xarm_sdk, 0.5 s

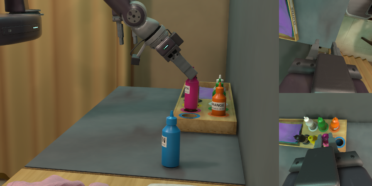R 657 -39 148, 68 17 -71, 24 -97 -1, 21. L 410 296 200, 8 0 -100, -100 -1 -8, 40. Base. Camera 724 -1203 337, -17 96 -21, 98 18 1
right.set_servo_cartesian([656.9, -38.8, 147.7, -179.1, -44.7, 13.0])
right.set_gripper_position(192)
left.set_servo_cartesian([410.2, 295.8, 200.1, -175.3, -0.1, -89.7])
left.set_gripper_position(366)
base.move(0.0, 0.0, 0.0)

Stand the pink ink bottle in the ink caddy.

right.set_servo_cartesian([657.3, -36.2, 144.3, -179.1, -44.7, 13.1])
right.set_gripper_position(141)
left.set_servo_cartesian([410.2, 295.6, 200.2, -175.3, -0.1, -89.7])
base.move(0.1, 0.2, 0.0)
